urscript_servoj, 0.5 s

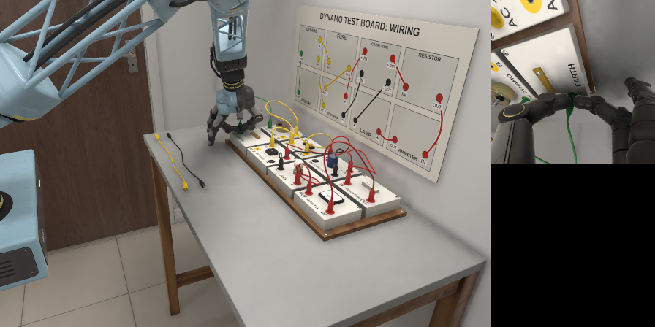R joints 17 53 58 103 116 -35 93, 741 338 56, 25 29 -92, -91 39 -12, 3, tips 0 -16 159, 30 95 176, 0 10 160, -30 95 176. Torso joints 479. Camera 241 -652 503, 42 79 -46, 89 -46 0
servoj([0.3028, 0.9281, 1.0200, 1.7977, 2.0283, -0.6180, 1.6145])
rq_move(250)
set_thumb([0.000, -0.016, 0.159])
set_index([0.030, 0.095, 0.176])
set_middle([0.000, 0.010, 0.160])
set_ring([-0.030, 0.095, 0.176])
set_torso([0.479])

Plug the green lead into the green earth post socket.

servoj([0.2920, 0.9412, 0.9999, 1.7983, 2.0119, -0.6055, 1.6265])
rq_move(255)
set_thumb([0.000, 0.009, 0.138])
set_middle([0.000, -0.024, 0.134])
